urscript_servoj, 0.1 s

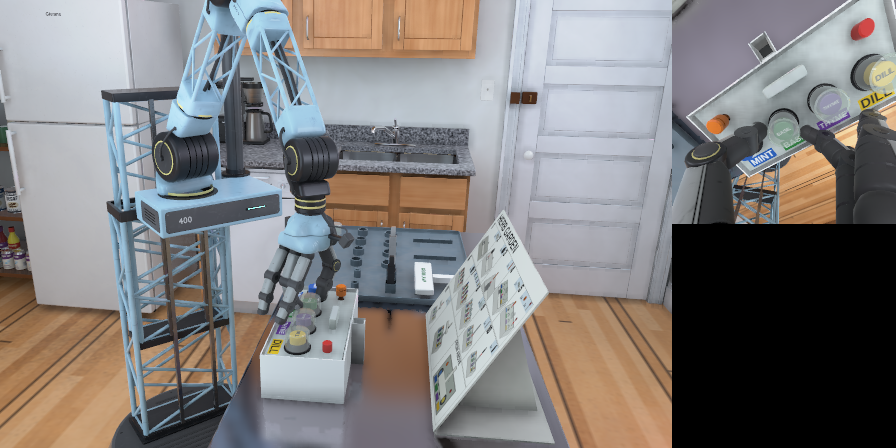R joints -11 28 -12 113 7 39 72, 661 7 1035, 1 -2 -100, 22 -98 2, 43, tips 0 -35 176, 30 105 172, 0 32 178, -30 96 176. Torso joints 580. Camera 1557 -573 1538, -77 55 -31, 58 81 1
servoj([-0.1930, 0.4964, -0.2114, 1.9659, 0.1237, 0.6826, 1.2617])
rq_move(183)
set_thumb([0.000, -0.035, 0.176])
set_index([0.030, 0.105, 0.172])
set_middle([0.000, 0.032, 0.178])
set_ring([-0.030, 0.096, 0.176])
set_torso([0.580])

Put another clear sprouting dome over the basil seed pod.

rq_move(162)
set_thumb([0.000, -0.041, 0.176])
set_index([0.030, 0.113, 0.167])
set_middle([0.000, 0.038, 0.178])
set_ring([-0.030, 0.113, 0.166])
